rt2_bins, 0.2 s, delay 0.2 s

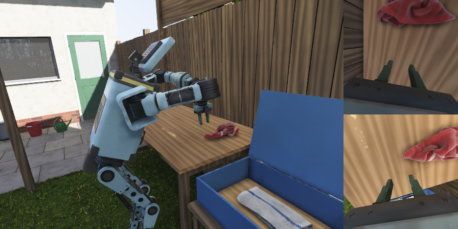R 496 -112 355, 11 1 -99, 99 8 12, 44. L 613 119 383, 31 4 -95, -94 -11 -31, 43. Base. Camera -134 -1177 776, 34 90 -28, 93 -37 -6

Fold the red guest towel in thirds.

0 133 131 129 128 126 128 154 157 120 127 130 114 129 155 128 128 128
